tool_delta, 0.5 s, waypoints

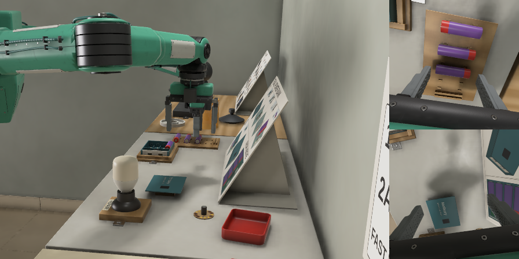R -3 308 1196, 0 100 0, 99 0 -12, 110. L 20 411 1557, 0 100 1, 12 0 99, 78. Camera 460, 1 25 97, 100 -2 0

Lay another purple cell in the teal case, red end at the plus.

R500500500 L498499516500500500500
